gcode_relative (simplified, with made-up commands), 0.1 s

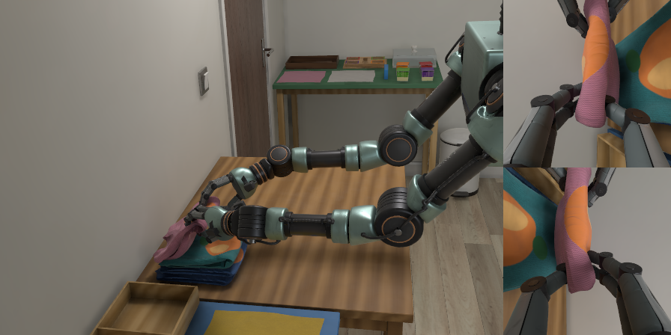R 774 -54 162, 79 51 -34, 39 0 92, 6, tips 0 -17 146, 12 6 147, -12 7 147. L 774 58 160, 80 -50 -34, -39 0 -92, 4, tips 0 13 146, 12 -8 147, -12 -8 147. Base. Camera 308 1276 861, 22 -89 -39, -97 -22 -7

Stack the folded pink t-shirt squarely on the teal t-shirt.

T1 G91 G1 X-2.3 Y-0.1 Z-1.9 A0.2 B0.0 C0.2 S0.0
T2 G91 G1 X-2.3 Y-0.1 Z-2.1 A0.0 B-0.1 C-0.1 S0.0
